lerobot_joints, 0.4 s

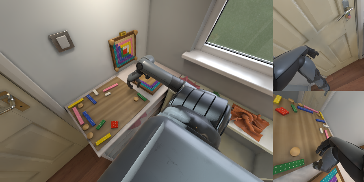R joints -14 50 13 112 69 -75 -35, 433 -441 69, -10 -9 -99, 77 62 -13, 29, tips 16 24 123, 26 70 125, 6 70 125, -13 40 66. L joints 1 45 24 118 49 -90 5, 495 472 236, 0 0 -100, -100 0 0, 96, tips 17 13 122, 29 -106 123, 6 -107 125, -18 -107 121. Torso joints 689. Base. Head -50 51. Camera 99 -59 638, 40 -49 -78, -77 -64 0
{"right_j1.pos": -14.3, "right_j2.pos": 49.7, "right_j3.pos": 12.9, "right_j4.pos": 112.0, "right_j5.pos": 68.6, "right_j6.pos": -75.2, "right_j7.pos": -34.8, "right_grip.pos": 31, "right_thumb_x.pos": 16.4, "right_thumb_y.pos": 23.9, "right_thumb_z.pos": 123.5, "right_index_x.pos": 25.6, "right_index_y.pos": 69.7, "right_index_z.pos": 124.6, "right_middle_x.pos": 5.6, "right_middle_y.pos": 69.7, "right_middle_z.pos": 124.7, "right_ring_x.pos": -13.1, "right_ring_y.pos": 40.2, "right_ring_z.pos": 66.3, "left_j1.pos": 0.8, "left_j2.pos": 45.3, "left_j3.pos": 23.6, "left_j4.pos": 118.5, "left_j5.pos": 49.5, "left_j6.pos": -89.9, "left_j7.pos": 5.4, "left_grip.pos": 100, "left_thumb_x.pos": 16.8, "left_thumb_y.pos": 12.6, "left_thumb_z.pos": 122.0, "left_index_x.pos": 29.1, "left_index_y.pos": -106.0, "left_index_z.pos": 123.5, "left_middle_x.pos": 5.6, "left_middle_y.pos": -106.9, "left_middle_z.pos": 124.6, "left_ring_x.pos": -18.0, "left_ring_y.pos": -107.0, "left_ring_z.pos": 121.0, "t1.pos": 689.2, "forward.pos": 0.0, "left.pos": 0.0, "turn_left.pos": 0.0, "pan.pos": -50.3, "tilt.pos": 50.9}

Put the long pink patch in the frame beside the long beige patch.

{"right_j1.pos": -3.9, "right_j2.pos": 49.2, "right_j3.pos": 1.7, "right_j4.pos": 111.8, "right_j5.pos": 72.2, "right_j6.pos": -77.0, "right_j7.pos": -42.0, "right_grip.pos": 31, "right_thumb_x.pos": 16.5, "right_thumb_y.pos": 23.8, "right_thumb_z.pos": 123.4, "right_index_x.pos": 25.4, "right_index_y.pos": 69.8, "right_index_z.pos": 124.6, "right_middle_x.pos": 5.6, "right_middle_y.pos": 69.8, "right_middle_z.pos": 124.7, "right_ring_x.pos": -13.3, "right_ring_y.pos": 40.1, "right_ring_z.pos": 65.6, "left_j1.pos": 0.9, "left_j2.pos": 45.2, "left_j3.pos": 23.6, "left_j4.pos": 118.5, "left_j5.pos": 49.5, "left_j6.pos": -89.9, "left_j7.pos": 5.4, "left_grip.pos": 100, "left_thumb_x.pos": 16.8, "left_thumb_y.pos": 12.6, "left_thumb_z.pos": 122.0, "left_index_x.pos": 29.1, "left_index_y.pos": -105.9, "left_index_z.pos": 123.5, "left_middle_x.pos": 5.6, "left_middle_y.pos": -106.9, "left_middle_z.pos": 124.6, "left_ring_x.pos": -18.0, "left_ring_y.pos": -107.0, "left_ring_z.pos": 121.0, "t1.pos": 689.2, "forward.pos": 0.0, "left.pos": 0.0, "turn_left.pos": 0.0, "pan.pos": -50.2, "tilt.pos": 50.9}
